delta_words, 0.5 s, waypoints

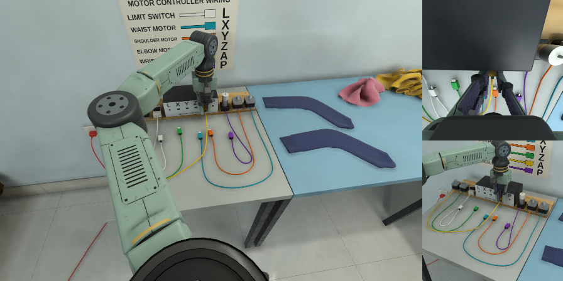R -24 520 628, 0 100 0, 99 0 15, 15. Camera 585, 0 75 66, 100 0 0

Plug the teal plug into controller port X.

R up 8 near 5 tipaway 0 open 15
